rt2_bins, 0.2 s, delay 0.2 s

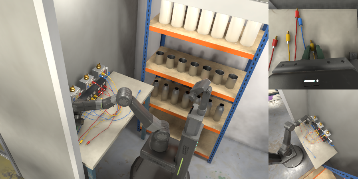R 637 330 816, -6 50 -87, 99 11 0, 21. Base. Camera -249 1150 2256, 33 -68 -66, -88 -47 4

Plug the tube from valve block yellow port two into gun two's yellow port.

0 128 128 128 128 128 128 255 128 128 128
